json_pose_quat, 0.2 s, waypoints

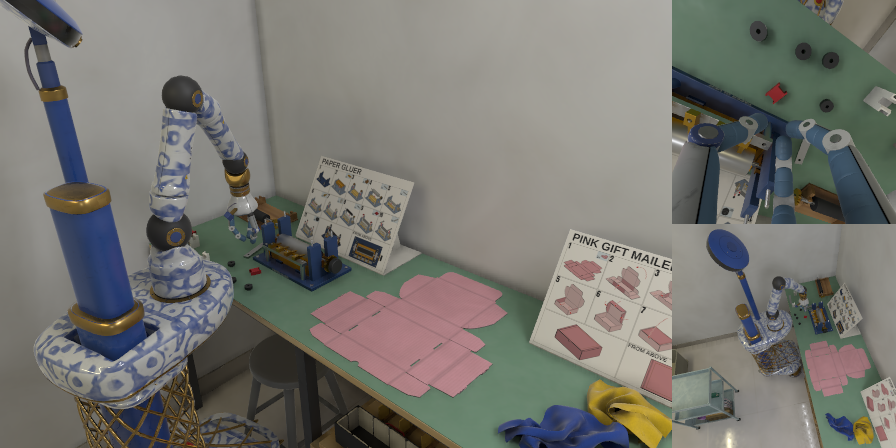R 378 33 129, 4 1 -100, 27 96 2, 18, tips 0 -28 147, 10 6 147, -10 5 147. Base. Camera -823 -1084 915, 76 49 -43, 52 -85 -6
{"arm": {"position": [0.378, 0.033, 0.129], "rotation": [0.018, 0.138, 0.990, 0.009], "gripper": 0.018, "thumb": [0.000, -0.028, 0.147], "index": [0.010, 0.006, 0.147], "middle": [-0.010, 0.005, 0.147]}, "base": [0.000, 0.000, 0.000]}

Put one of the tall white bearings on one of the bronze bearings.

{"arm": {"position": [0.365, 0.098, 0.108], "rotation": [0.009, 0.134, 0.991, 0.007]}}
